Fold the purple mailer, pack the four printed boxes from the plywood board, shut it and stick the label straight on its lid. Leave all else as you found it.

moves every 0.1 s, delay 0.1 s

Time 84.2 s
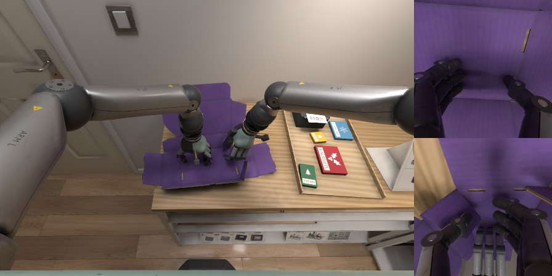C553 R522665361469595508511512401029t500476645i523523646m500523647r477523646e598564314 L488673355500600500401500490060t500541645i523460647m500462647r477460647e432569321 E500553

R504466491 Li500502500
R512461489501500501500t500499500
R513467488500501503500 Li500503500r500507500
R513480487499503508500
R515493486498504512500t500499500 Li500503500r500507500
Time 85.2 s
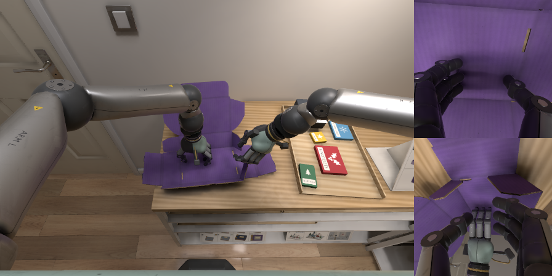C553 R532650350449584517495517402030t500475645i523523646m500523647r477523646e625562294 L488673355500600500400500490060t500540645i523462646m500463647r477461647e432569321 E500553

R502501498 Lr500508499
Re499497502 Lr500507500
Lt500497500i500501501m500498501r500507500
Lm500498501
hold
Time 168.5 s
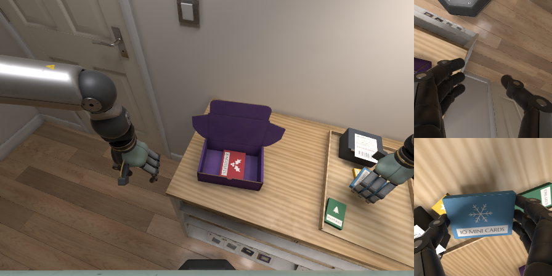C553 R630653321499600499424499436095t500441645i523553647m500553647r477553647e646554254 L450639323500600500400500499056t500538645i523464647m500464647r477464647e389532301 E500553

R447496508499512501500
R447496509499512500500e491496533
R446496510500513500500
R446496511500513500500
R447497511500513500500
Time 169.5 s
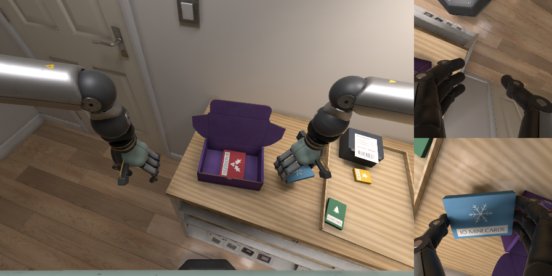C553 R572650333499600499403499478095t500441645i523553647m500553647r477553647e629553290 L450639322500600500400500499056t500538645i523464647m500464647r477464647e389532301 E500553

R448498513501513500500e461491537
R449499513501513500500e460495534
R450498514500512500500
R448499514500512501500
R449500513500512501500e454496525 Le501502501
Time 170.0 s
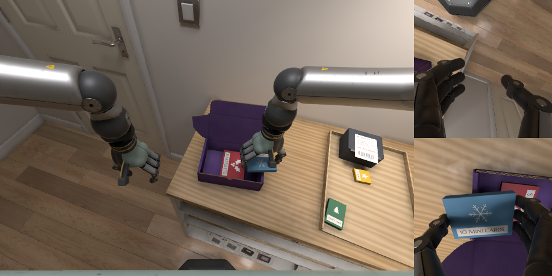C553 R543650341499600500400499502095t500441645i523553647m500553647r477553647e608551310 L450639322500600500400500499056t500538645i523464647m500464647r477464647e389532301 E500553

R453502512500511500500e453495522
R467510510501508500500e466505515
R482522506501505500500
R494529505
R500531503
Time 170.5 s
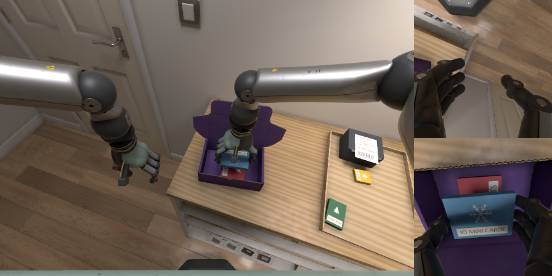C553 R525657347499600500402499517095t500441645i523553647m500553647r477553647e588553319 L450640322500600500400500499056t500538645i523464647m500464647r477464647e390533301 E500553

R502525502
R502518501
R501509500
hold
hold
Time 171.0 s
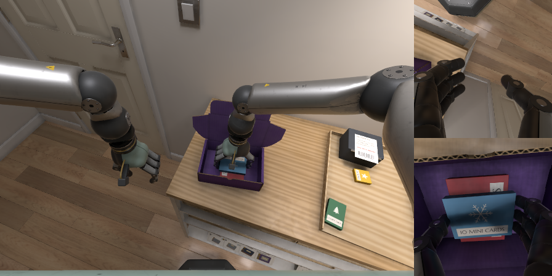C553 R525668348499600500402499517095t500441645i523553647m500553647r477553647e585561319 L450640322500600500400500499056t500538645i523464647m500464647r477464647e389533301 E500553

R501499499
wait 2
R501499499
R502500500
hold
R502499499
hold
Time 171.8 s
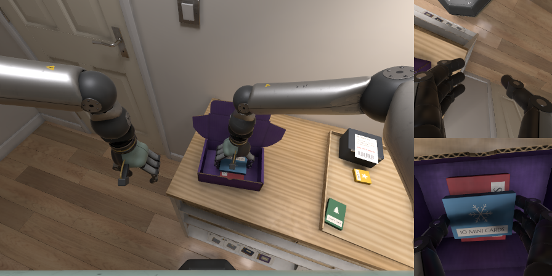C553 R525668348499600501402498517095t500441645i523553647m500553647r477553647e585561319 L450640322500600500400500499056t500538645i523464647m500464647r477464647e389533301 E500553

hold
Rt500509501i500496500m500495500r500495500
Rt500502500i500499500m500499500r500499500
Rt500499500i500501500m500501500r500501500
R500499499
Rt500499500i500501500m500501500r500501500
Ri500501500m500501500r500501500
Rt500497500i500504500m500504500r500504500
Rt500494500i500508500m500508500r500508500
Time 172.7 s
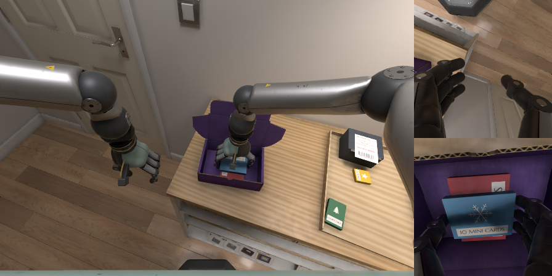C553 R525668348499600501402498517099t500438645i523555647m500555647r477555647e585561319 L450640322500600500400500499056t500538645i523464647m500464647r477464647e389533301 E500553

Rt500494500i500509500m500509500r500509500
Rt500497500
hold
Rt500501501
hold
Rt500501500
hold
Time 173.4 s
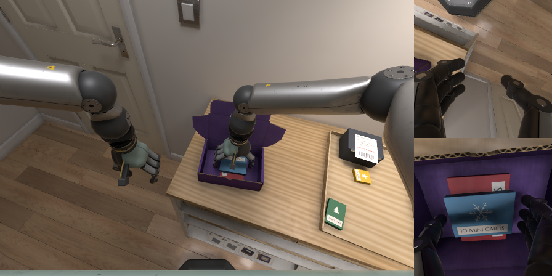C553 R525668348499600501402498517112t500434645i523564647m500564647r477564647e585561319 L450640322500600500400500499056t500538645i523464647m500464647r477464647e389533301 E500553

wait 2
R500498499
R500494499
R501483499
R501472499
R500467499
R502469498500501500500
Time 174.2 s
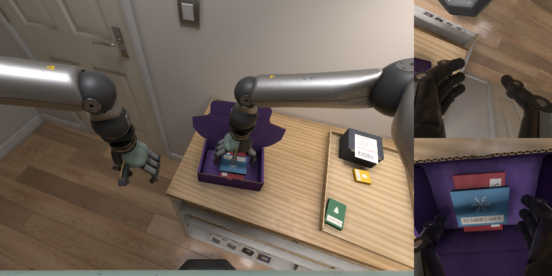C553 R525661348498600501402498517112t500434645i523564647m500564647r477564647e587557319 L450640322500600500400500499056t500538645i523464647m500464647r477464647e389533301 E500553

R507474496500504500500e508481498
R514480492500509500500e513482495
R524490485499515500500e523490491
R532498481499519500500
R536501479500522500500
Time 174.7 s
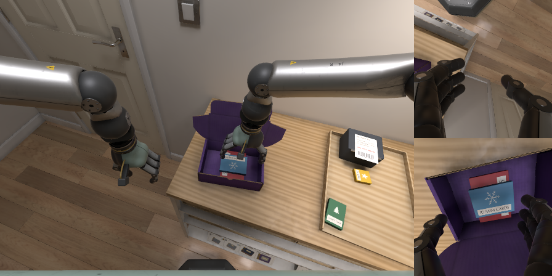C553 R534649344498600501406498534112t500434645i523564647m500564647r477564647e595549316 L450640322500600500400500499056t500538645i523464647m500464647r477464647e389533301 E500553

R535501479500522500500
R536501479500522500500
R535501480500522499500
R534502481500522499500
R533502481500521500500
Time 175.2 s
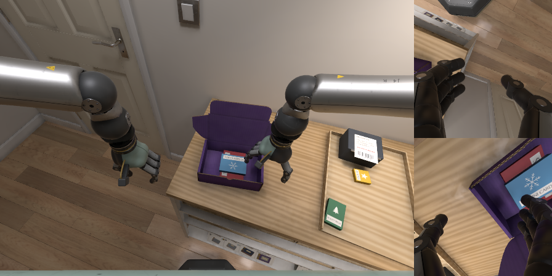C553 R553650334499600502429498570112t500434645i523564647m500564647r477564647e614551305 L450640322500600500400500499056t500538645i523464647m500464647r477464647e389533301 E500553

R533503481500521500500e527501475
R534503481500522500500e526501474
R534503481500522500500e525502472
R534504481500522499500
R532504481500521499500
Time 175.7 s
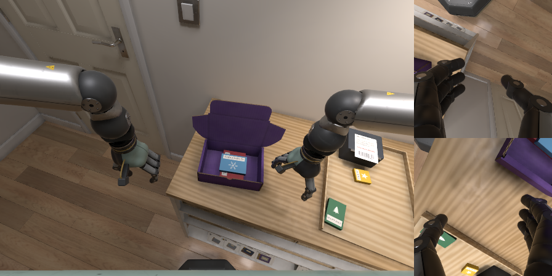C553 R572652324499600502463497593112t500434645i523564647m500564647r477564647e629552290 L450639322500600500400500499056t500538645i523464647m500464647r477464647e389533301 E500553

R532505481499521500500
R533506481500522500500
R534507480500522500500
R533507480500521500500
R533507480500522499500
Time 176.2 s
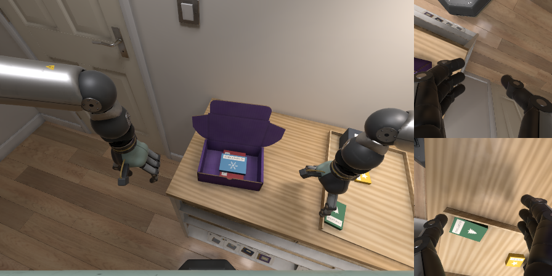C553 R591656314500600502505498600112t500434645i523564647m500564647r477564647e641555270 L450639323500600500400500499056t500538645i523464647m500464647r477464647e389533301 E500553

R531507481500522499500
R530507481500522500500
R530508480500521500500
R528508481500519499500
R515504489500510499500
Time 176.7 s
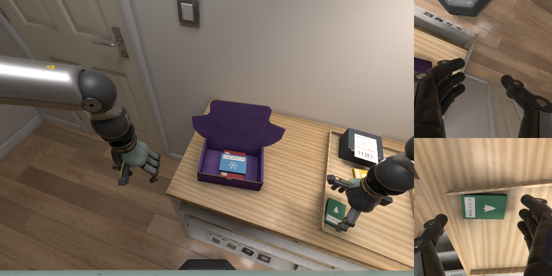C553 R608660303501600502545498589112t500434645i523564647m500564647r477564647e646556251 L450639323500600500400500499056t500538645i523464647m500464647r477464647e389533301 E500553

R504500496500503500500
hold
hold
hold
hold
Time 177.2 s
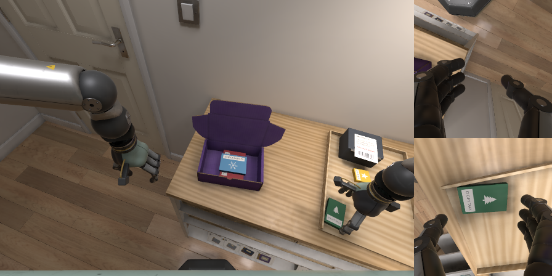C553 R611661302501600502550498587112t500434645i523564647m500564647r477564647e647556246 L450639323500600500400500499056t500538645i523464647m500464647r477464647e389533301 E500553

R498499499
R497499499
hold
hold
R498509501t500501500r500499500
R498520503t500504500i500497500m500497500r500496500
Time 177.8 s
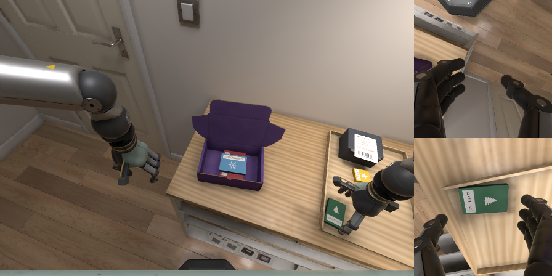C553 R610662302501600502550498587112t500434645i523564647m500564647r477564647e647556247 L450639323500600500400500499056t500538645i523464647m500464647r477464647e389533301 E500553

R498523503t500505500i500496500m500496500r500495500
R499520501i500496500r500495500
R500511499t500503500i500496500m500496500r500495500
R499503499t500502500i500496500m500496500r500495500
R499499499t500502500i500496500m500496500r500495500
